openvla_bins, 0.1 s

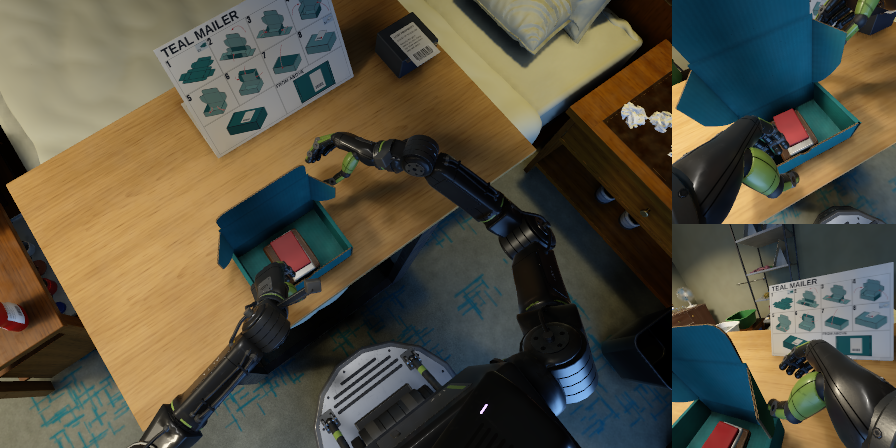R -35 -116 1049, -70 52 50, -53 -84 13, 47, tips 15 16 125, 21 77 126, 4 77 125, -12 78 121, -28 81 109. L -88 130 1040, 37 22 90, 51 77 -40, 36, tips 15 -20 125, 20 -72 125, 4 -71 125, -12 -70 122, -28 -70 110. Base. Camera 1125, 1 -30 -95

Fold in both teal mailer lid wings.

128 128 128 129 128 128 124 128 128 128 128 128 128 128 128 128 128 128 128 128 128 128 115 135 118 138 133 124 123 128 128 129 129 128 129 128 128 128 128 128 128 128 127 127 128 128 128
